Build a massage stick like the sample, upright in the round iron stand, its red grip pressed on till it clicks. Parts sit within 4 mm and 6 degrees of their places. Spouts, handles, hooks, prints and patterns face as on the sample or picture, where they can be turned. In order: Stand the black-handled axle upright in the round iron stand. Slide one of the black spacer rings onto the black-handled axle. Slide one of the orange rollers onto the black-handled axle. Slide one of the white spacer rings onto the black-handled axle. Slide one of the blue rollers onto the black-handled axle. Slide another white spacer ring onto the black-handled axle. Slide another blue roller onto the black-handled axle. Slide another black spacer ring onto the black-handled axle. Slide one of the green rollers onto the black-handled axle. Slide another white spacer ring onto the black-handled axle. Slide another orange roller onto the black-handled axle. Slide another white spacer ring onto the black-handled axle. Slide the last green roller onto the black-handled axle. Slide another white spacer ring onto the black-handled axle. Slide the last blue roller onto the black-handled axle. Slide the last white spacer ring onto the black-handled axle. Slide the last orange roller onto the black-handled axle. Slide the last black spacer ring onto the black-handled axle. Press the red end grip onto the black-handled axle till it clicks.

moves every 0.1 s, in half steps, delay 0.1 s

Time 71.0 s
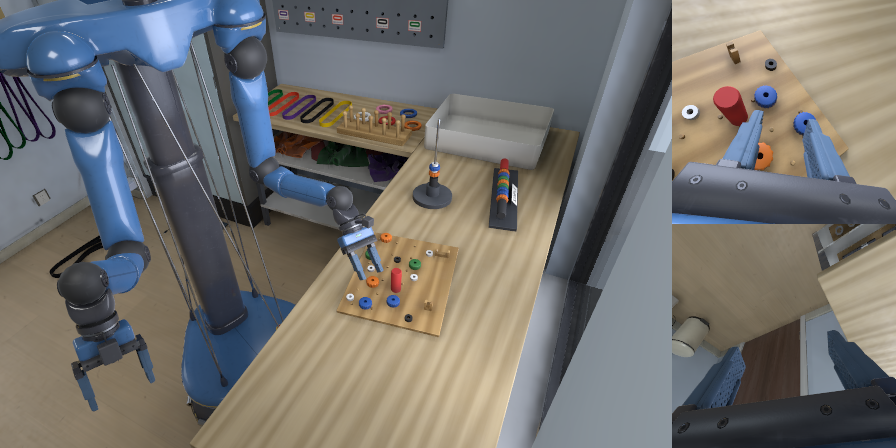C539 R382693363511593464578515561094e358683448 L507732464533571438412500453047e430692555

L486532457
L493518480
hold
hold
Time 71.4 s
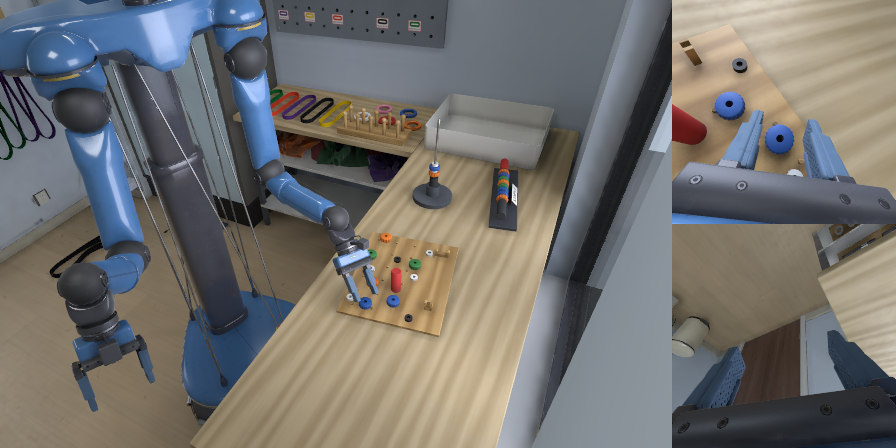C539 R382693363511593464578515561094e358683448 L504738456532571437411500454047e432692553

hold
hold
L501512502
L501524502
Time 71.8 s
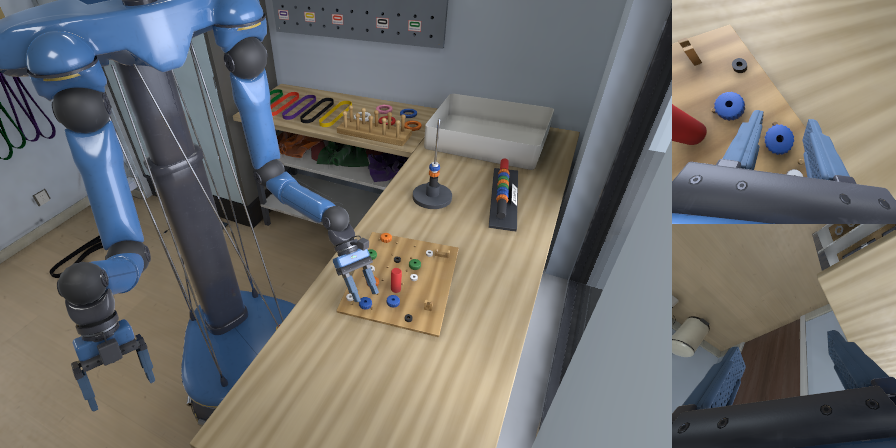C539 R382693363511593464578515561094e358683448 L504738456532571437411500454047e432692553

L501526502
L500520500
L500514500
L500508500
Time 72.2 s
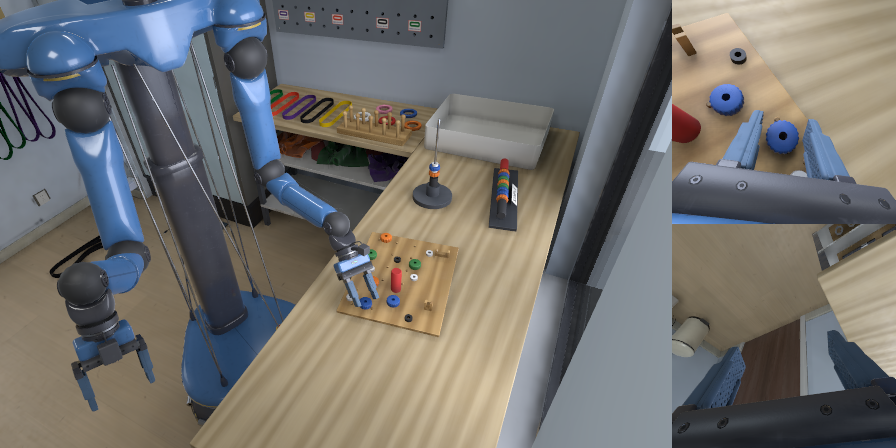C539 R382693363511593464578515561094e358683448 L504744456532571437411500454047e432692552

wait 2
L500500500500500500460
L500500500500500500460
L500500500500500500460
hold
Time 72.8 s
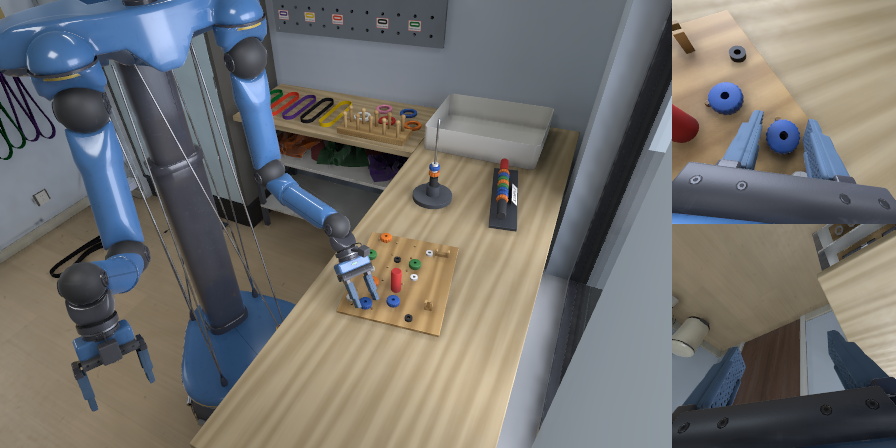C539 R382693363511593464578515561094e358683448 L504745456532571437411500454047e432692552

hold
L498500501500500500490
L498500501500500500490
L500500500500500500490
hold
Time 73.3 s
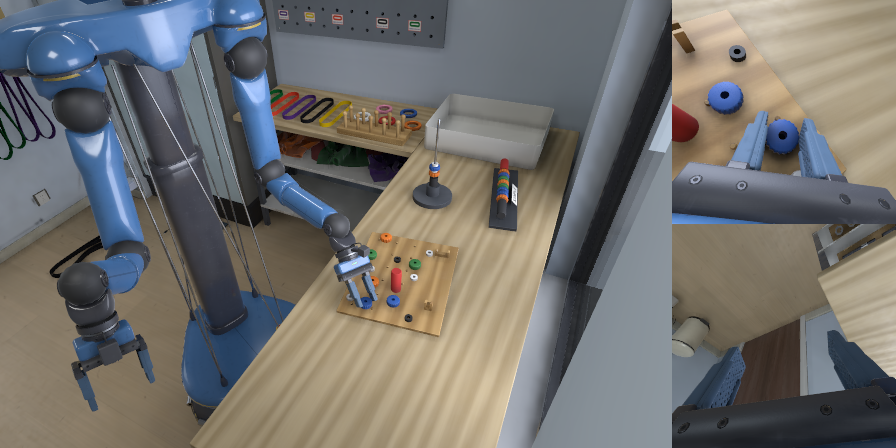C539 R382693363511593464578515561094e358683448 L504745456532571437411500454037e432692552

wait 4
L500472503
L502444509
L513430533500498500500
L525424558500494500500
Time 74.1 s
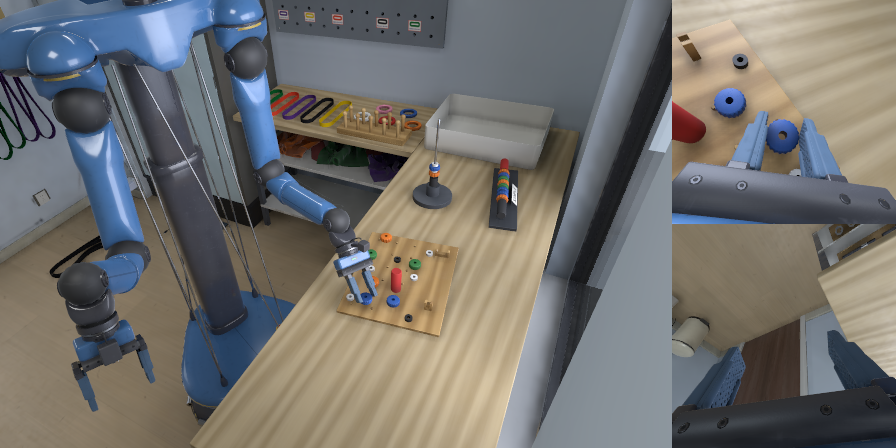C539 R382693363511593464578515561094e358683448 L505737458532571437411500454037e431692554

L529426573500494500500
L533432583500494500500
L534438587500492500500
L537442587502490499500
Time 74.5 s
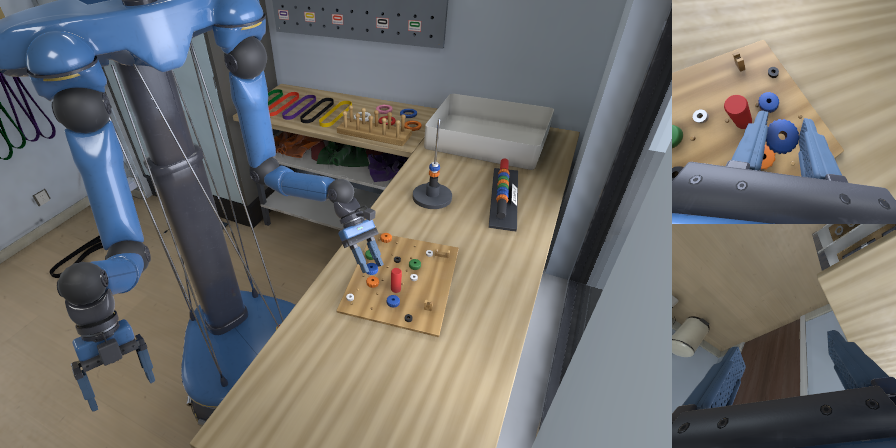C539 R382693363511593464578515561094e358683448 L510723472535571438413499451037e427692557

L538444589502490499500
L538446592500492500500
L538446592500492500500
L539448593500490500500
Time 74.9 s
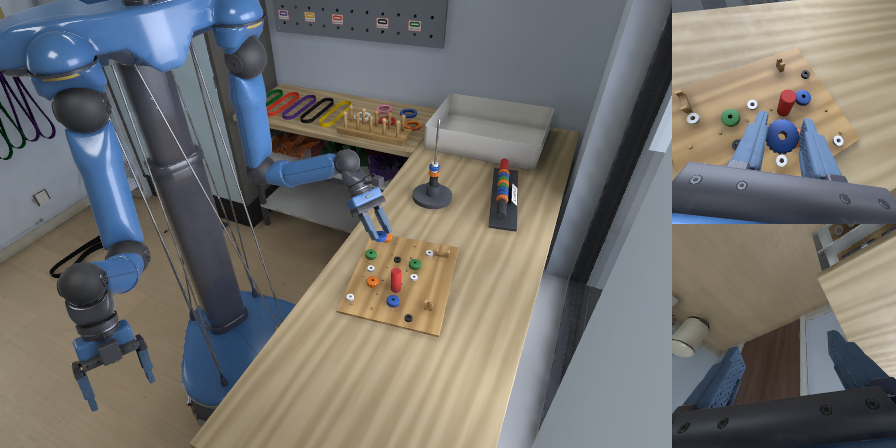C539 R382693363511593464578515561094e358683448 L519708494539570441417500444037e426692556

L539450593500488500500
L541450592500490500500
L542450593503490500500
L543452595503490500500
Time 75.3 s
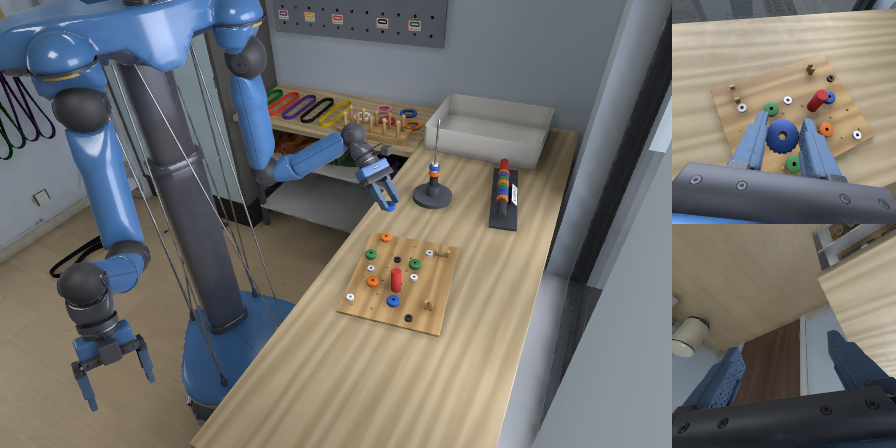C539 R382693363511593464578515561094e358683448 L528697515544570444421500438037e433692555

L543454595500490500500
L543454595500490500500
L543454595500490500500
L543454595500490500500
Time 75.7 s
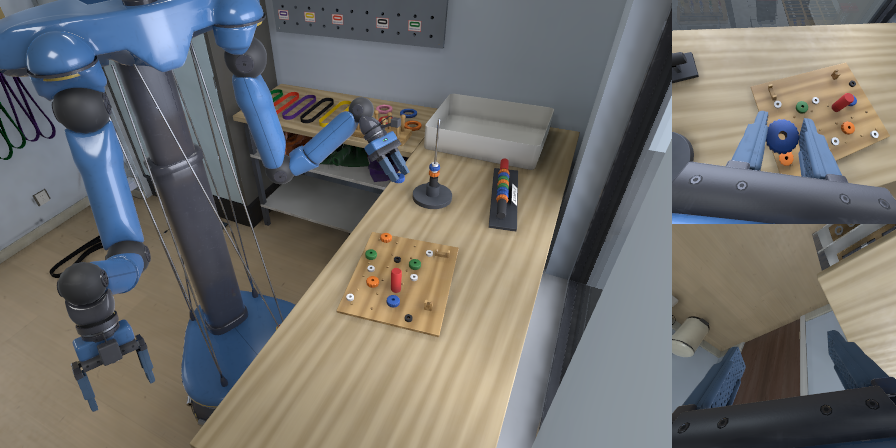C539 R382693363511593464578515561094e358683448 L537687536548571448426500433037e446691558

L543456595500490500500
L543456595502490499500
L545456594502490499500
L545458594501490502500
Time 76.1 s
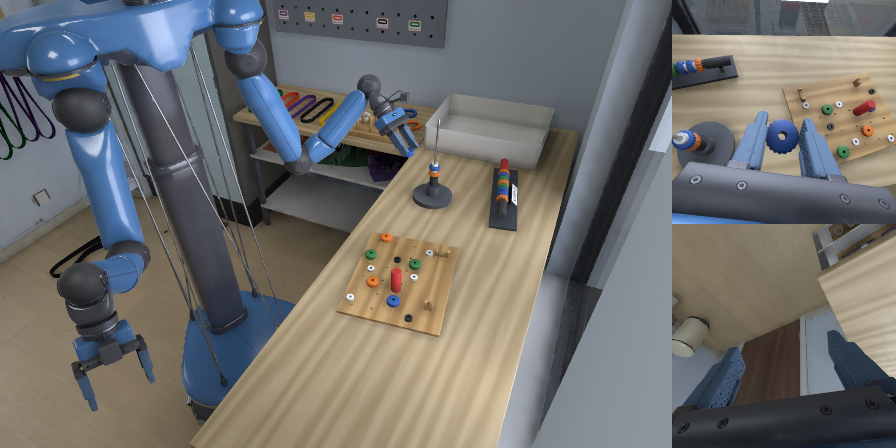C539 R382693363511593464578515561094e358683448 L546678554551570451431500428037e457688564

L545460594500492500500
L548462594500492500500
L551464591500492500500
L553468584502494499500
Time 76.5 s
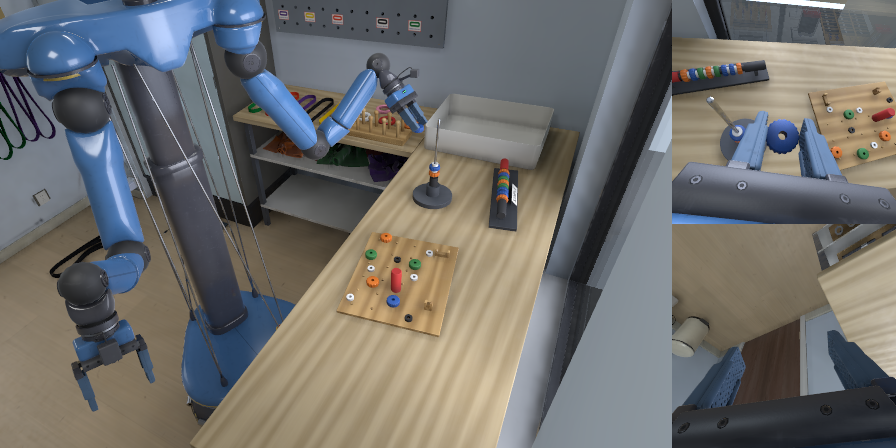C539 R382693363511593464578515561094e358683448 L556669575554571454435499424037e470680575

L544478565502496499500
L533488540
L517494520
L505498506
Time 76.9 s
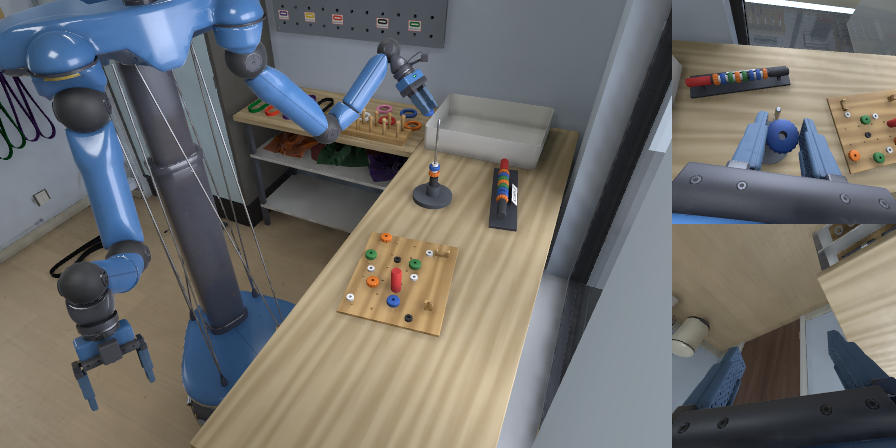C539 R383693363511593464578515561094e358683448 L566664590555571455437500422037e480672584

hold
hold
hold
hold
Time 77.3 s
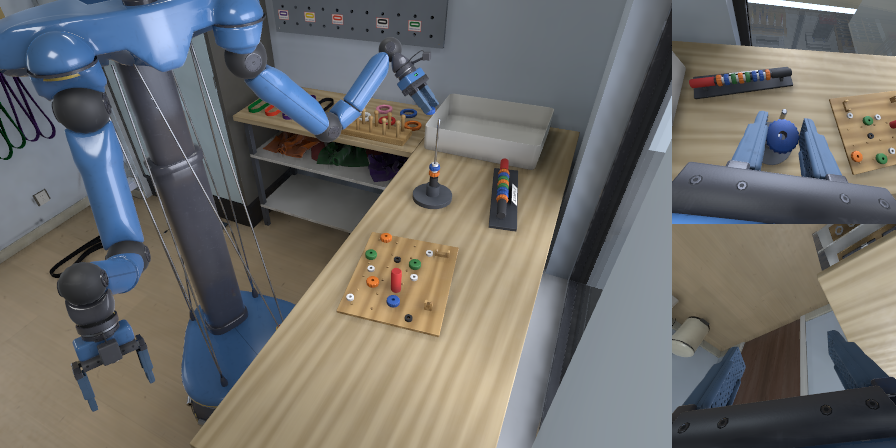C539 R382693363511593464578515561094e358683448 L567664590555571456438500422037e480672584

L517502485
L532502472
L533504471
L526506478
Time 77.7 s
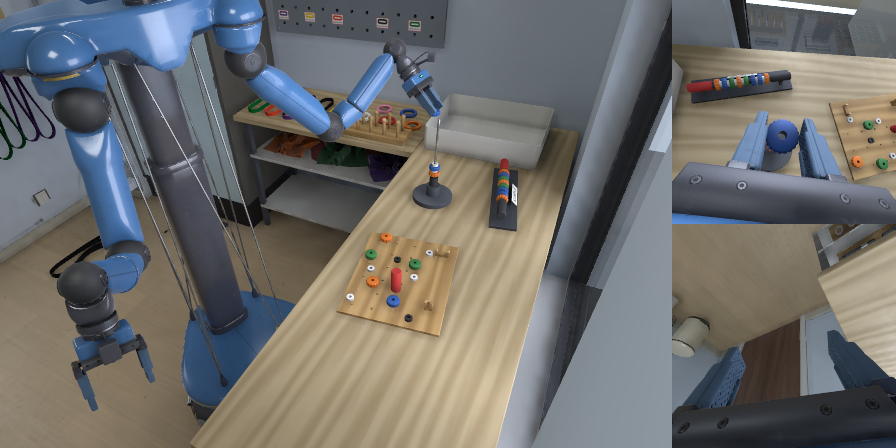C539 R382693363511593464578515561094e358683448 L571665586555571456437500422037e481671583

L515508490
L505508496
L500512500
L498518501
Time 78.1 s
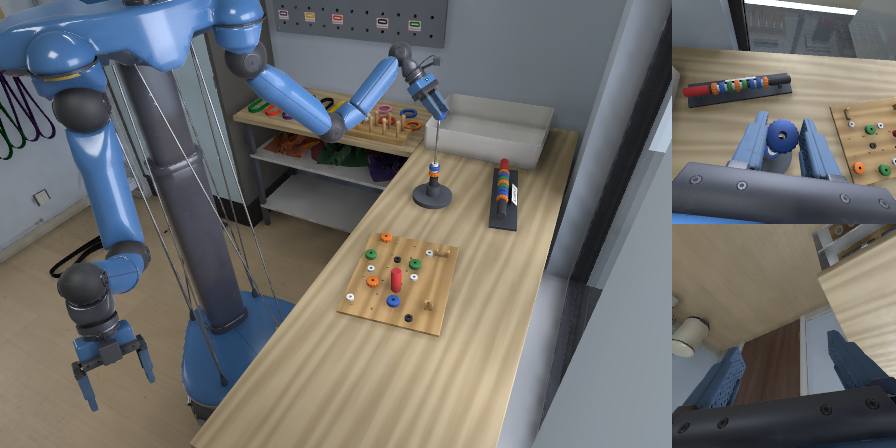C539 R383693363511593464578515561094e358683448 L574667584555571456438500422037e483671581

L500534500
L500550500
L500570500
L498588501
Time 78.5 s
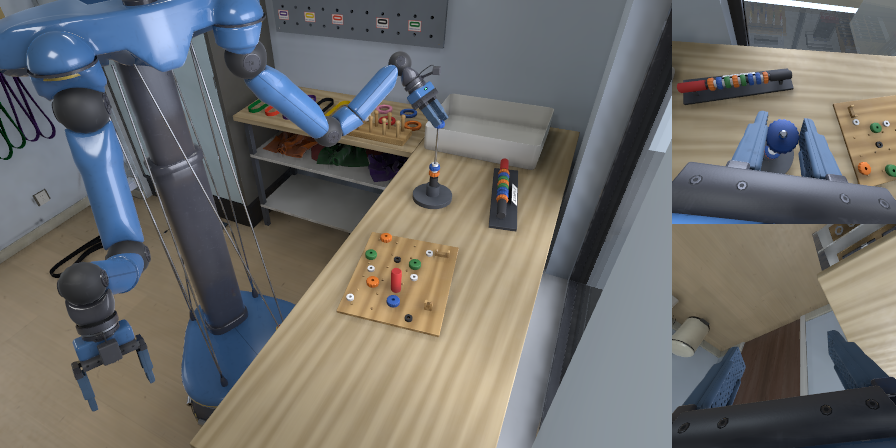C539 R382693363511593464578515561094e358683448 L574676584555571456437500422037e480673580

L498600501
L500600500
L500592500
L500580500
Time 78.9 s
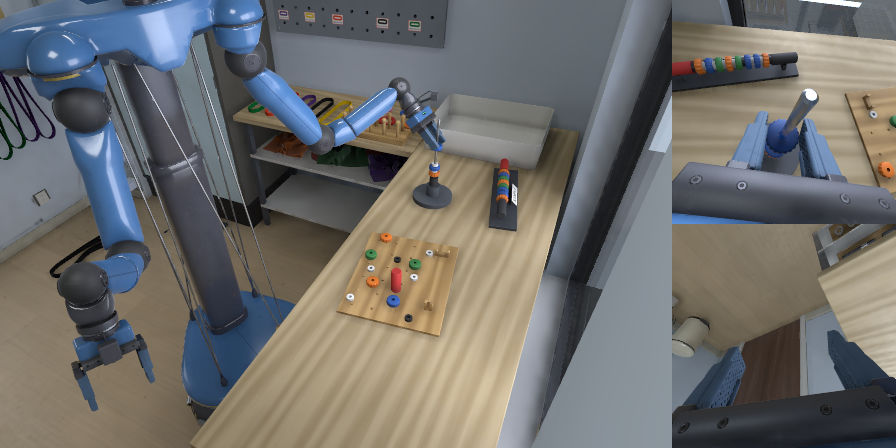C539 R382693363511593464578515561094e358683448 L574698584555571456437500422037e473678576

L498558501
L497538500500500500511
L500516500
L500504500
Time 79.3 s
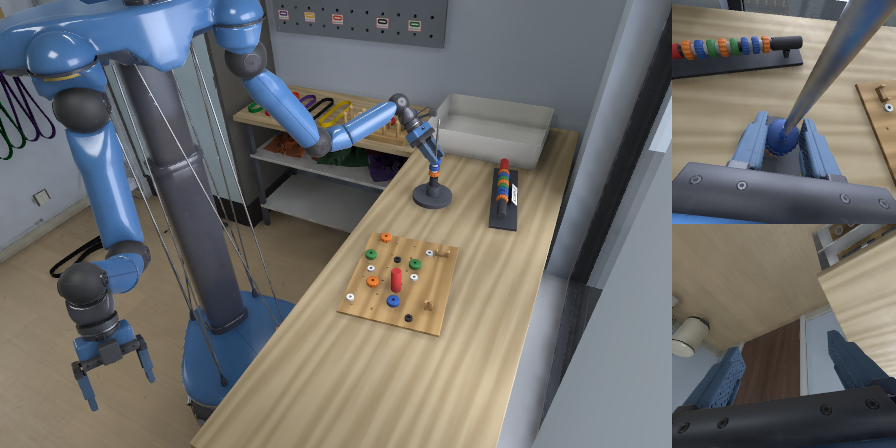C539 R383693363511593464578515561094e358683448 L574709584555571455437500422039e471680575

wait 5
L500498500
hold
L500498500
hold
hold
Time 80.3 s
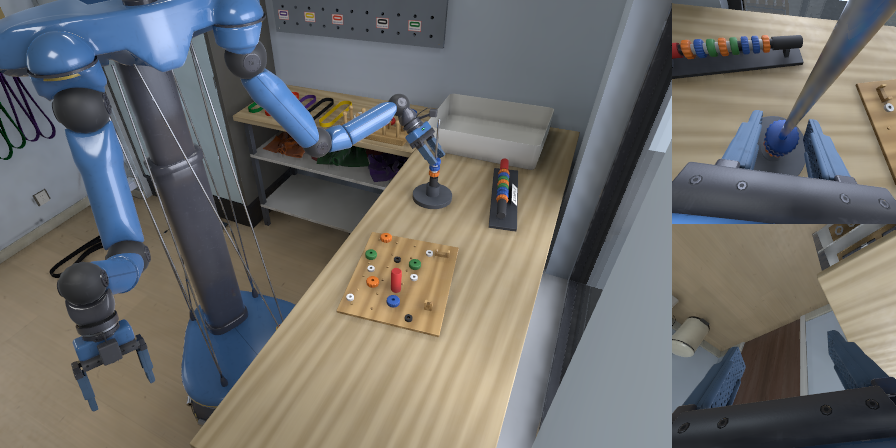C539 R382693363511593464578515561094e358683448 L574709584555571456437500422048e471680575

L481488514
L460478527
L438480523
L423486506500500500484
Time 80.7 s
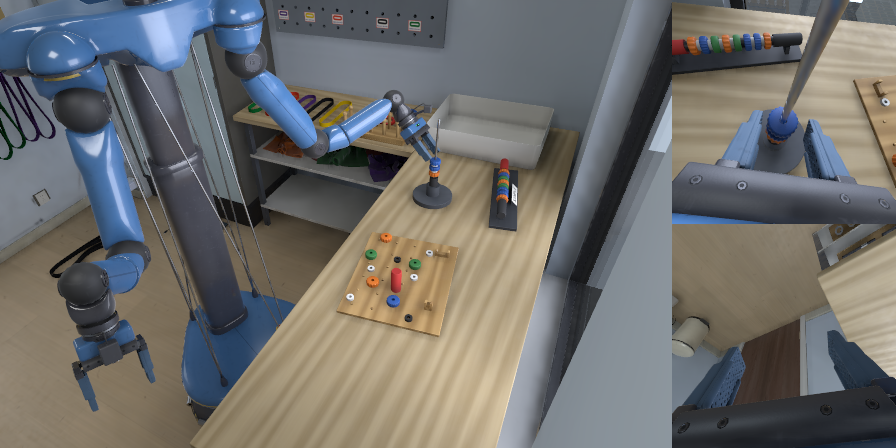C539 R383693363511593464578515561094e358683448 L566706588555571456438500422048e466682575

L429502464
L443518425
L455526406
L462528403
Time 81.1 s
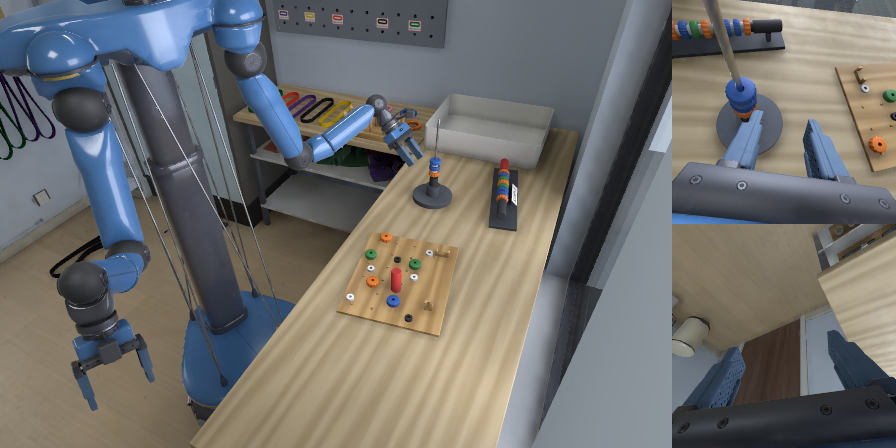C539 R382693363511593464578515561094e358683448 L553708578556571456438500422040e455688569

L468530403
L469530404
L471532403
L474532403
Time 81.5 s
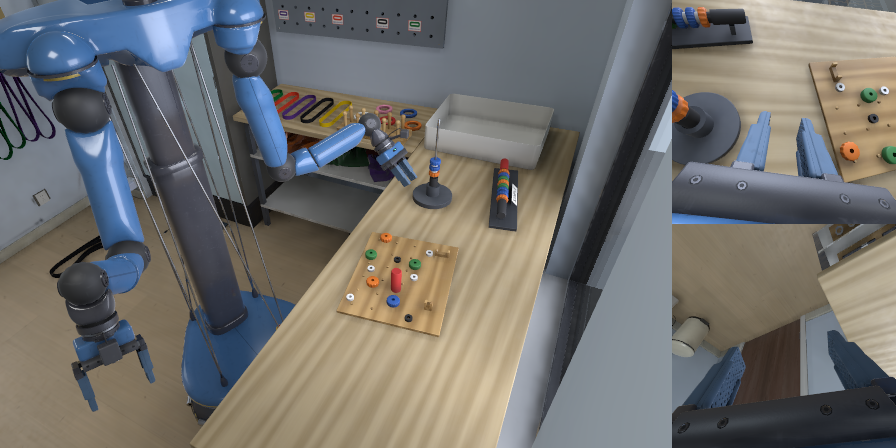C539 R383693363511593464578515561094e358683448 L546714556555571456438500422032e441691559

L475532402
L475532402
L477536404
L478536405
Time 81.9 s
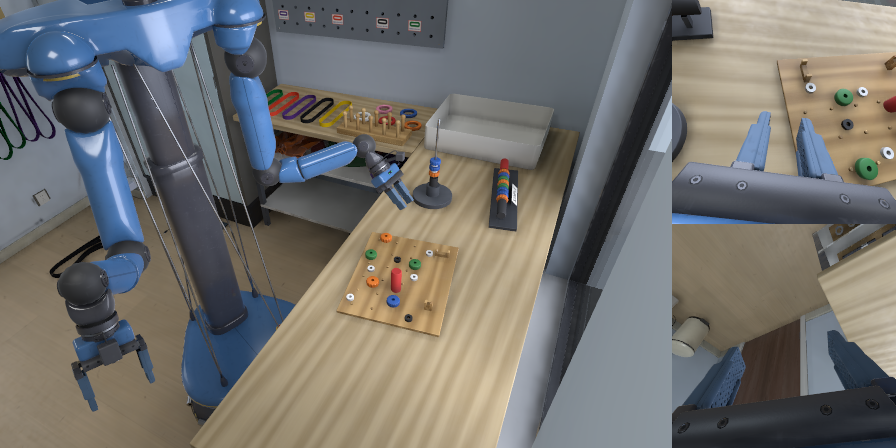C539 R382693363511593464578515561094e358683448 L541722534555571456438500422032e430692555

L478538405
L478540405
L478540408
L479542415
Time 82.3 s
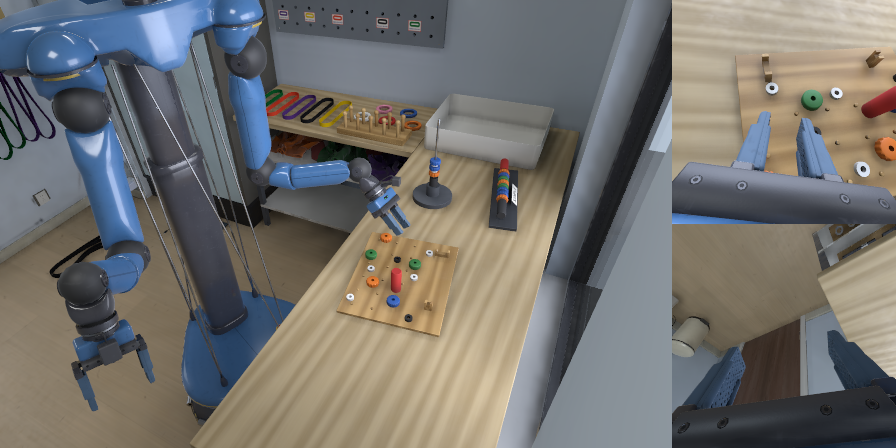C539 R382693363511593464578515561094e358683448 L536731513555571456438500422032e425692556

L484536437
L488526460
L493514480
L498504494
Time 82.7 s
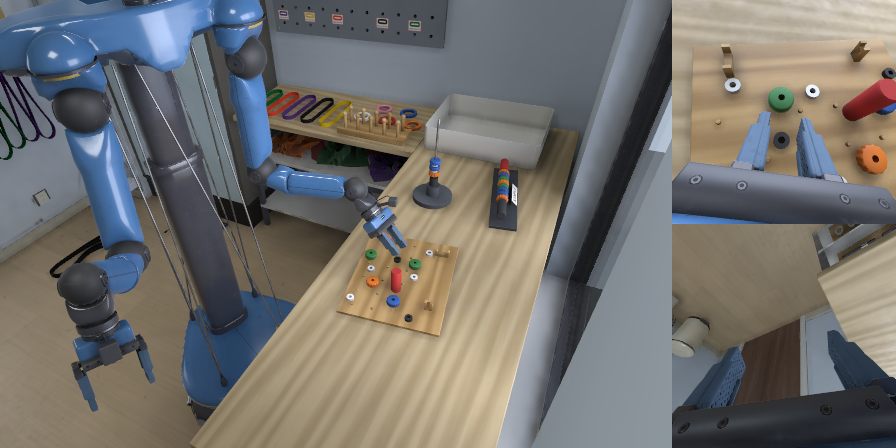C539 R382693363511593464578515561094e358683448 L532738501555571456438500422032e426692556

hold
hold
L501514502
L501528502
L500530500
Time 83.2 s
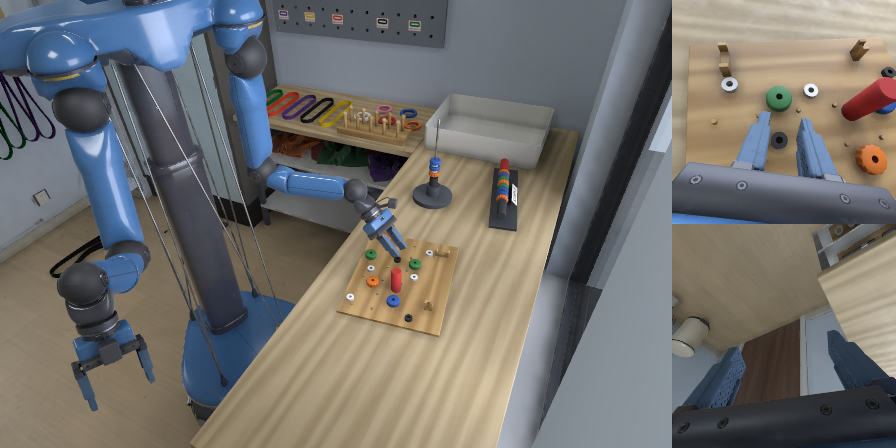C539 R382693363511593464578515561094e358683448 L532740500555571456437500422032e426692556

L500526500
L498518501
L500508500
L500504500
